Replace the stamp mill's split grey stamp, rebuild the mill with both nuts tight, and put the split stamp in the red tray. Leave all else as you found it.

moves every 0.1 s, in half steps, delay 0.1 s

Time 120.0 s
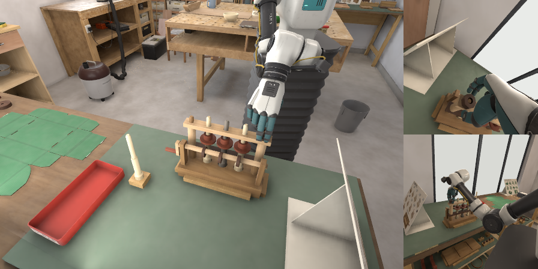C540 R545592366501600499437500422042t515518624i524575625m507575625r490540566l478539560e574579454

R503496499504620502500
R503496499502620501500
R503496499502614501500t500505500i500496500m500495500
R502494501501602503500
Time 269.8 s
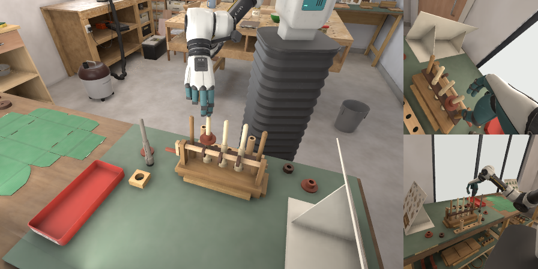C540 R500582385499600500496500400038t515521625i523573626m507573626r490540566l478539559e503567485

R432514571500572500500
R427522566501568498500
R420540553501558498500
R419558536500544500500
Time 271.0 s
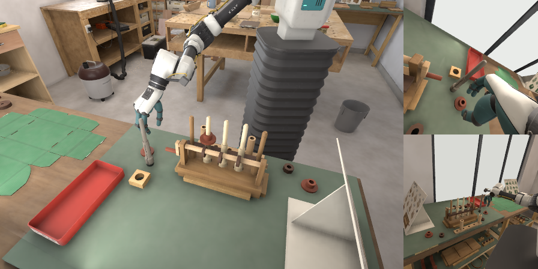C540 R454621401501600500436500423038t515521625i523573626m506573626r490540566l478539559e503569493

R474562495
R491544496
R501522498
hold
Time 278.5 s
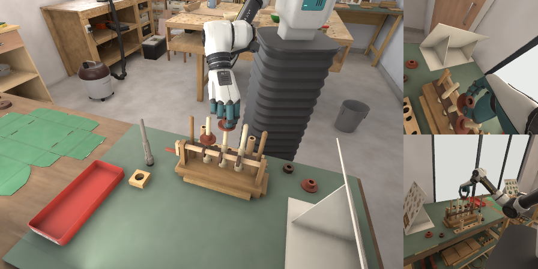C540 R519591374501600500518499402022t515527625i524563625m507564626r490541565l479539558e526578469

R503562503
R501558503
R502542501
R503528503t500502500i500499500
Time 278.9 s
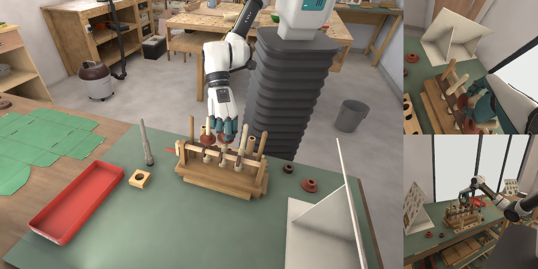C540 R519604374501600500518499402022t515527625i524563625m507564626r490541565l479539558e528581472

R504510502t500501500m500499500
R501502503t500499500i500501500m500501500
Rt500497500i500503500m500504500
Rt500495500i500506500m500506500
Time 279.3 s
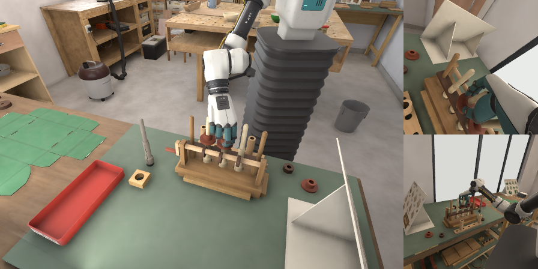C540 R519607374501600499518499402023t515526625i524563626m507565626r490541565l479539558e529582472

Rt500493500i500510500m500508500
Rt500496500i500507500m500505500r500500501l500500501
hold
hold
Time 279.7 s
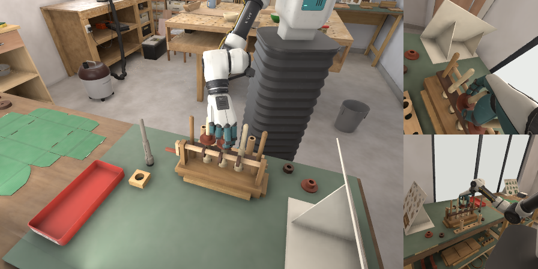C540 R519607374501600499518499402038t515520625i524573626m507573626r490541566l479539559e529582472

R504496502t500501500
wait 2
R502476501
R502454501
R502432501
R503418503
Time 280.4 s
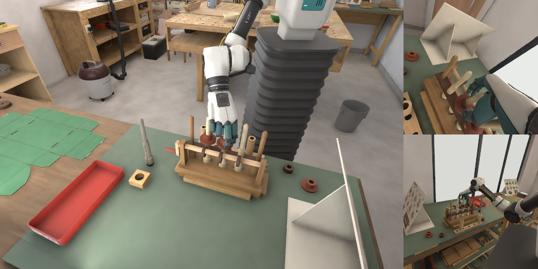C540 R519601374501600499518499402037t515521625i524573626m507573626r490541566l479539559e527580471

R504412502
R511412500500498500500
R544434493502486501500
R580458487502476501500
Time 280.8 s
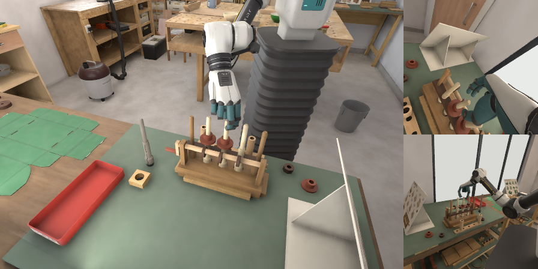C540 R520585374501600499519499402037t515521625i524573626m507573626r490541566l479539559e527576465

R606486481500468500500
R616504479500464500500
R616520479500462500500
R614530480500464500500
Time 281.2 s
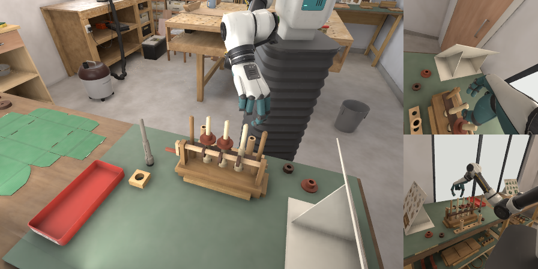C540 R541584370501600500541500409037t515521625i524573626m507573626r490541566l479539559e544577456

R608546484500466500500
R600558485499470502500
R591572485499472502500
R585582485500474500500
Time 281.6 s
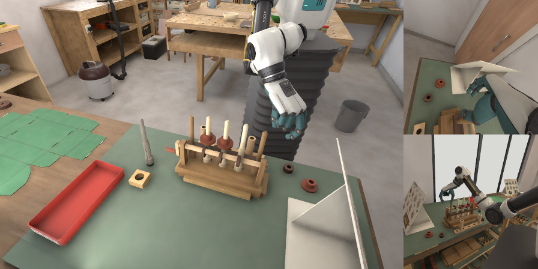C540 R562594366500600500561500420037t515521625i524573626m507573626r490541566l479539559e561579453

R580588487500476500500
R577588488498476499500
R577590488498476499500
R577588488498476499500
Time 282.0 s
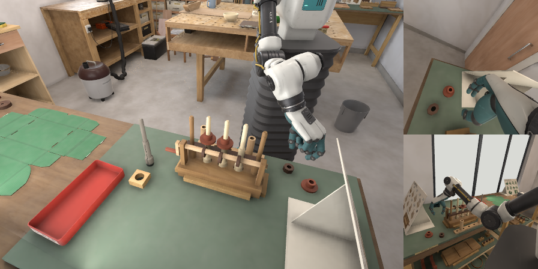C540 R579615362500600501575500434037t515521625i524573626m507573626r490541566l479539559e570578453

R568582488499480502500
R556574492499484502500
R533558495498490499500
R515542500
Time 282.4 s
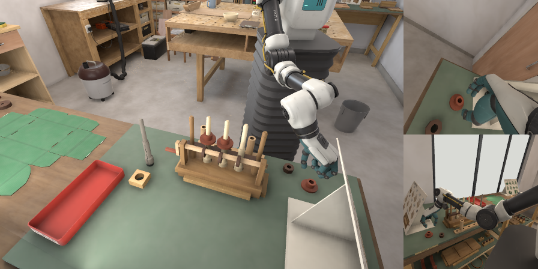C540 R590629360500600501582501443037t515521625i524573626m507573626r490541566l479539559e575575450

R504520502
hold
hold
hold
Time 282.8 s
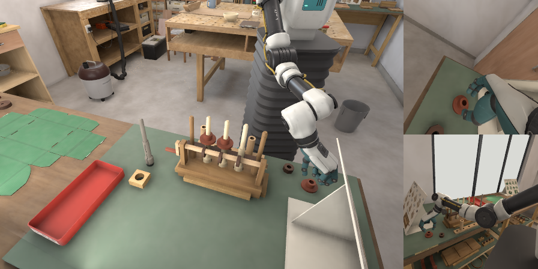C540 R591633360501600500582500443037t515521625i524573626m507573626r490541566l479539559e575574449

R504498502
hold
hold
hold
R501512503
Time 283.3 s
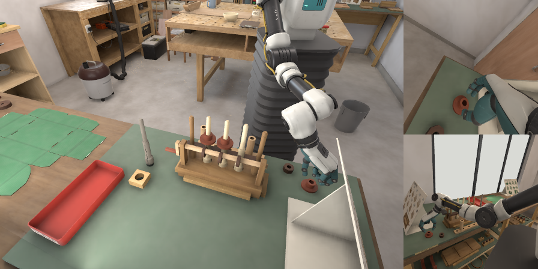C540 R591634360501600500582500443037t515521625i524573626m507573626r490541566l479539559e575574449

R501528503499500502500
R499534502
R501530503t500506500i499494500m500494500
R501518503
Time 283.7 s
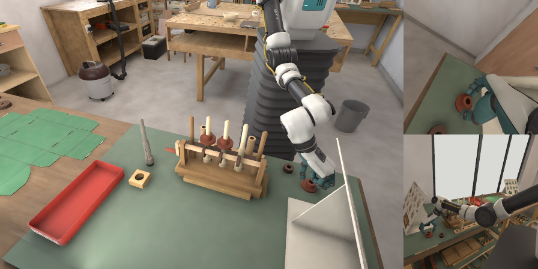C540 R591640360500600500582500443035t515522625i524572626m507572626r490541566l479539559e575573448

Rt500506500i500494500m500494500
Rt500503499m500498499
Rt500507498i500496499m499496498r500500499l500500499
Rt500502499i500498499m500498499r500499500l500501500
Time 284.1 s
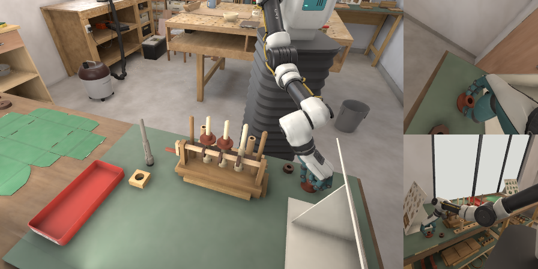C540 R591641360500600500582500443023t515528624i524566626m507566625r490541566l479539559e575573448

Rt500506499i499496499m500496499r500500499l500500499
Rt501511498i499495499m500494499r500500497l501500497
Rt501513497i499494499m500494498l501500497
Rm499494498r500500497
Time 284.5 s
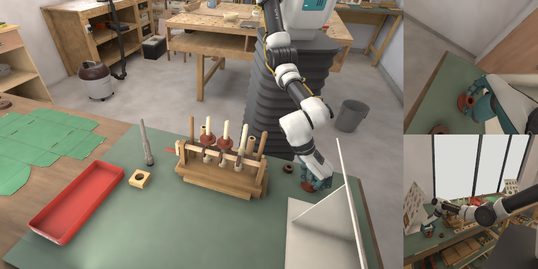C540 R591641360500600500582500443020t515530624i524564625m507565625r490540563l479539557e575573448

Rm499493498r500500497l501501498
Rt500510497m500494498l500500498
Rt500509498i499495499r500500497l500500498
Rt500508498i500496499m500495498r500500497l500500498
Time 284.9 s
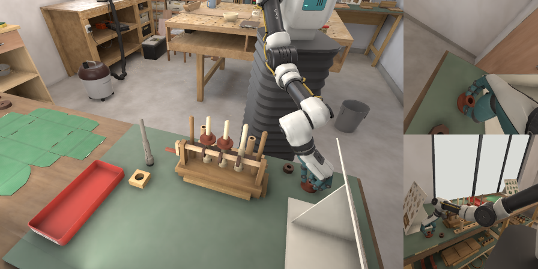C540 R591641360500600500582500443020t515530624i524564625m506565625r490540560l479539554e575573448

R501486503t500507498i500497499m500496499l500501498
R501466503t500506499i500498499r500501498
R499442502t500505499m500497499l500501499
R494420504500504500500r499502500l500501500
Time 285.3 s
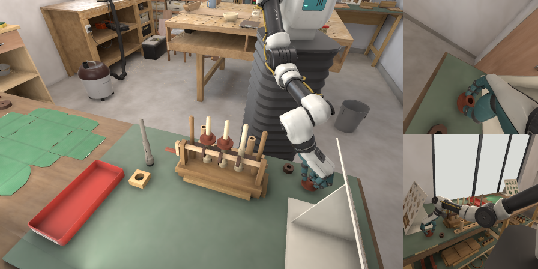C540 R590635360500600500582500443021t515529624i524564625m507565625r490541558l479541552e575575450

R477406507500510500500t500505499r499501501l500500501
R458398510500516500500
R442394512502522501500r500500501
R435394513502526501500
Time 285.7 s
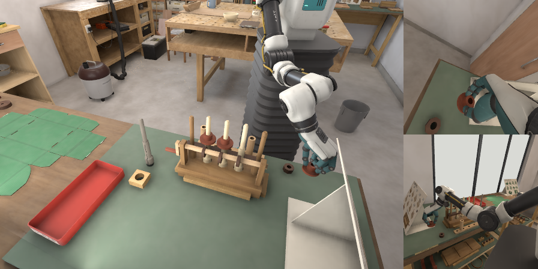C540 R583616362500600499576500435021t515529624i524564625m506565625r490542559l478541553e573578453

R433396512502526501500t500506499
R433396512500526500500
R432398512500526500500
R424402515500530500500
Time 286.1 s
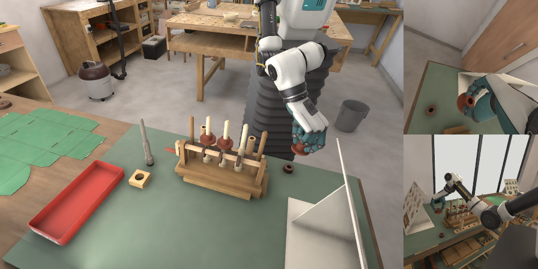C540 R569596364500600499563500422021t515529625i524564625m506565625r490542559l478541553e565578453

R416414518502532501500t501505499i499499500
R402426519502538501500t501504499r500500501l501500501
R398444519500540500500m500498499
R395460520500540500500t500503499i500499500r500500502
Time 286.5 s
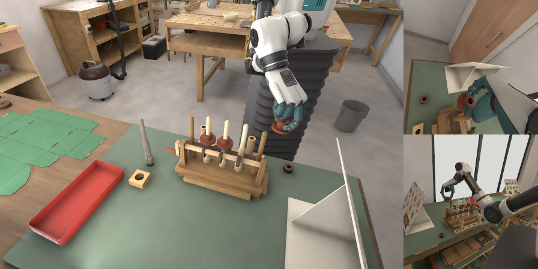C540 R550582367500600500542500409021t516528625i523564625m506565625r490542560l479541554e552577453

R404474519500536500500l500499501
R421484516500532500500t499505499i500498500
R449498513500522500500t500507498i500497499m500496499
R471512507500512500500t500508498r500500498l500501499
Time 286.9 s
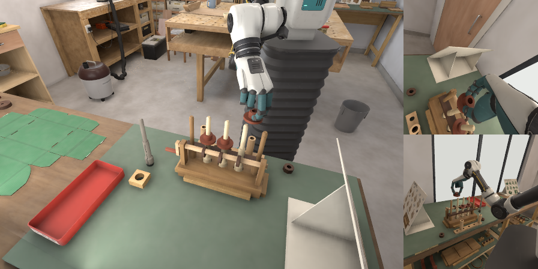C540 R534579370500600500521500402021t515529624i524564626m506565625r490542561l478540555e539576457

R488516503502506501500l501501498
Ri499497499r500501497
Rm500495498l500501498
R503496503t500508498r500501498
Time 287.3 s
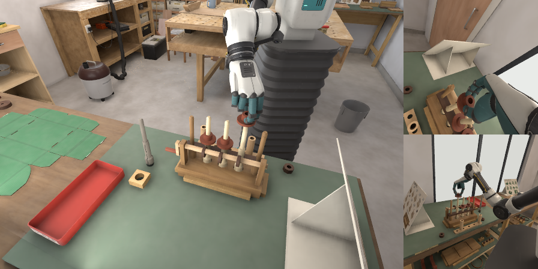C540 R532581370500600501518501402021t515529624i524564625m507565625r490542558l479541553e538577458

Ri500496499
Rt500509498m499495498l500500499
Rm499494498r500500499
hold
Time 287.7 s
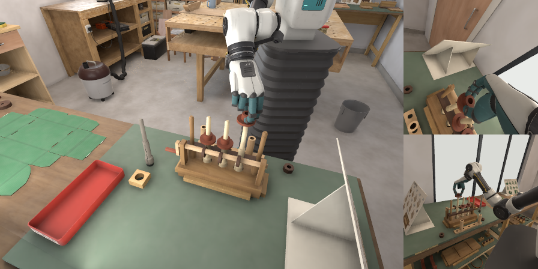C540 R532581370500600500518500402020t515529624i524563625m506565625r490543557l478541551e538577458

hold
R504502500497500501500t500508498i499497500m500495499
R504508500t500507498m500496499
R505512502i499498500
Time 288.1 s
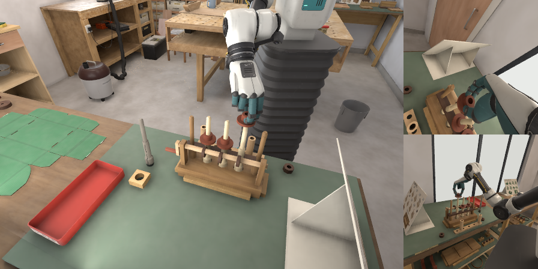C540 R532582370500600499518499402020t515529624i524564626m506565626r490542556l478541551e539578459

R504514502t500505499m500496499r500500501l501500501
R504516502t500504499i500499499m500497499r500499502l501499502
R502514501t500503499r500499503l501499503
Rt500503500m500498499r500499503l501499503
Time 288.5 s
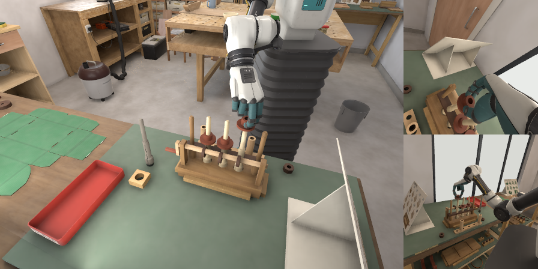C540 R532586370500600499518500402021t515528624i524564625m506565626r490542558l479540553e539579460

R503500503t500504499m500497499r500499503
Rt501509498i499497499m500496498r500500501l500500501
Rr500501499l500501499
Rt500508498r500501498l500501498
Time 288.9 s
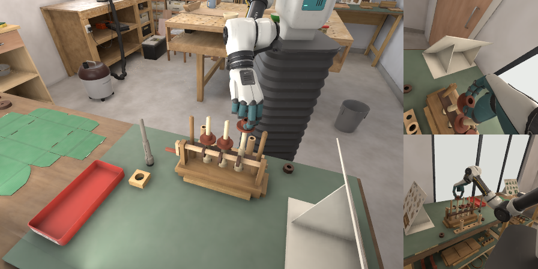C540 R532586370500600499518500402020t515529624i524564625m506565625r490541561l479540555e539579460

R502496501t500509498m500495499r500501497
Rt500510497i500496499m500494498l500501498
Rt501511497r499501498
Rt501510498r499501498l500501498
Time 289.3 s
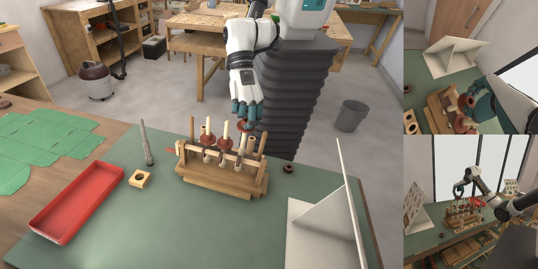C540 R532586370500600499518500402020t515529624i524563625m506565625r490542558l478542552e539579460

R503506503t500509498
R501524503t500508498i499497500
R501544503t500508498m500495498
R502558501t500507499i499498500
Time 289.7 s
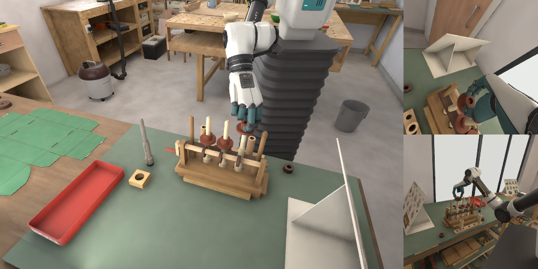C540 R532591370500600500518500402020t515529624i524564626m506565625r490543556l478542551e540581462

R504562502t500505499m500496499r500499501l501499501
R504562502t500504499i500499499m500497499r500499502l501499502
R501550503t500503499m500498499r500499503l501498503
R501536503r500499504l500499503
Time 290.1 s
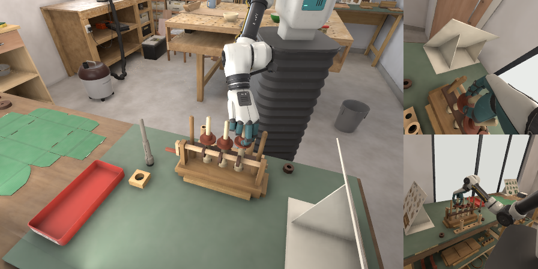C540 R532604370500600500518500402021t515528624i524564625m506565625r490542558l479541553e541584466

R502518501t500502500i500500501m500499500r500500501l500500501
R504506502t500501500m500500501r500500498l500501498
Rt500498500i500502500m500502500r500500498l500501498
Rt500496500i500504500m500504500r500500498
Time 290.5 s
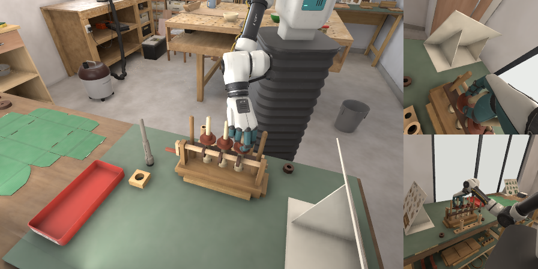C540 R532606370500600499518499402023t515527625i524564626m506566626r490542558l478541553e542584467

Rt500492499i500509499m500508499r500500501l500500501
Rt500494500m500506500r500500503
Ri500505500r500500504l501498503
Rl501498504
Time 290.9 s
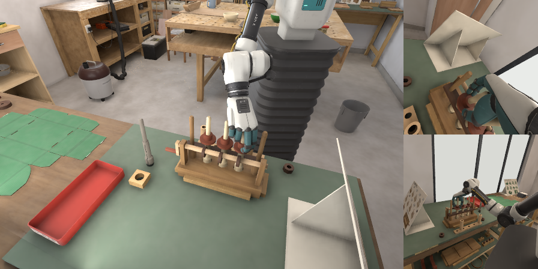C540 R532607370500600499518500402037t515521624i524573625m506573625r490541561l478541554e542584467

Rr500500502l500499502
Rr500500502l500500502
Rr500500502l500500502
Rr500500502
Rr500500502l501500502
R501494503
R501480503r500499501
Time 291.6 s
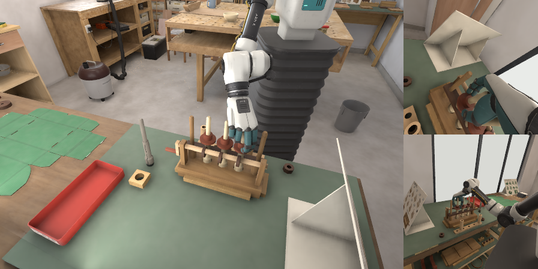C540 R532606370500600499518500402038t515520625i524573626m506573626r490541565l479539559e542584467

R501460503
R502438501r500499501
R504424502
R504416502
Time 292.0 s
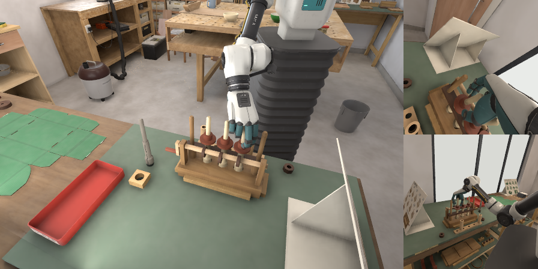C540 R532598370500600499518499402038t515520625i524573626m506573626r490540566l479539559e541582464

R501418507500502500500
R494432530500512500500
R486454557500524500500
R474490580501538498500
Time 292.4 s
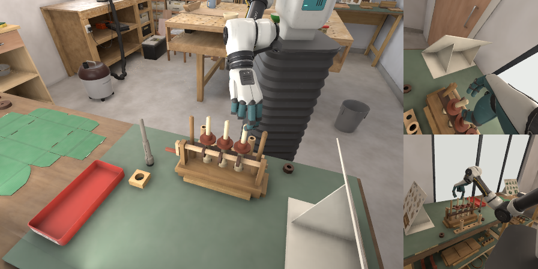C540 R531584373499600499513499401038t515520625i524573626m506573626r490540566l479539559e537581464

R464520591501548498500
R453544588500556500500
R448558580500558500500
R444566567502560501500
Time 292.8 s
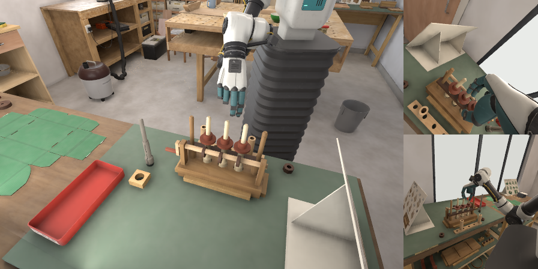C540 R522591392500600499474499403038t515520625i524573626m506573626r490540566l479539559e529587483

R442570562503560499500
R440572557500558500500
R440574557500556500500
R448568549502550501500
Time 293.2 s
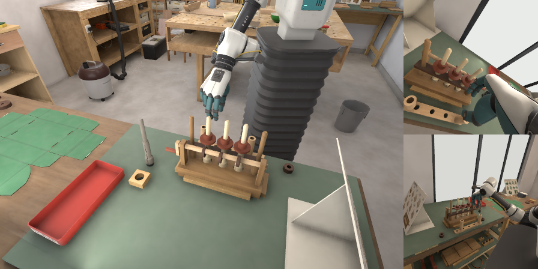C540 R511604403500600499442499418038t515520625i524573626m506573626r490540566l479539559e525588499

R462560538502540501500
R480550522500524500500
R493540510500510500500
R499520502
